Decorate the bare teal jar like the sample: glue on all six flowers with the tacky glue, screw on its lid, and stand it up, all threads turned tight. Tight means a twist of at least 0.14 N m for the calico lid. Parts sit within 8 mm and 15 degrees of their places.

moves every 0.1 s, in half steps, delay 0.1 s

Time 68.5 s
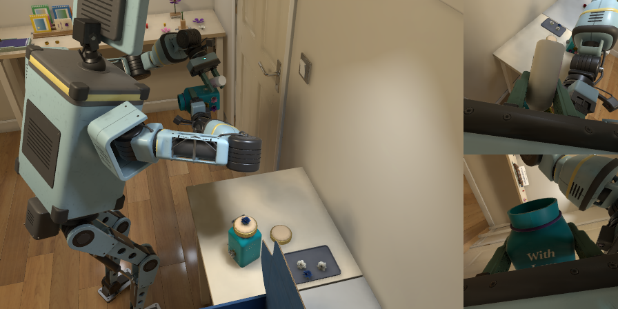C541 R464722579473500596501400500080e508691464 L489703563547559434419500442035e404716630

B500487455
B500486449
R500498498 B499484443
B499482438
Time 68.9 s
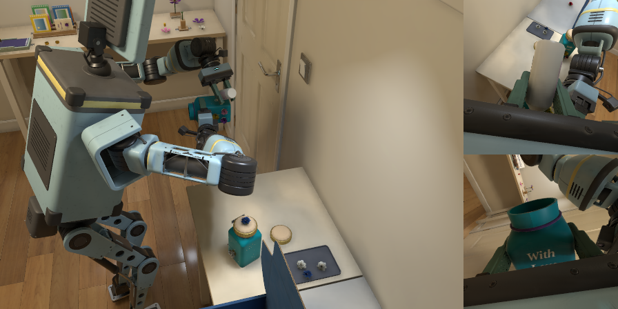C541 R476722558489500599501400500080e501691439 L498703539535559427410500456035e425716619

B499481433
B499480429
B499479425
B500478422
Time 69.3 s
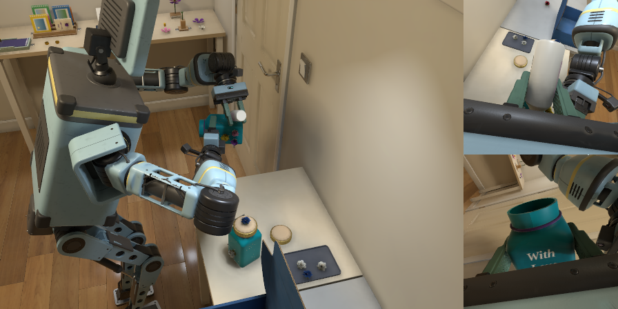C541 R487722527512500599500400500080e486691406 L505703503518559421403500477035e450716599

B499477420
B499476419
B499476418
B499477419
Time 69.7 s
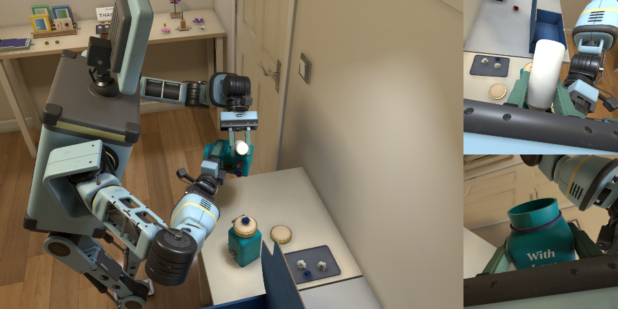C541 R492722490536500593500400499080e460691374 L502703463498559419400500502035e473716569

B499477419
B499478421
B499478423
B499479426
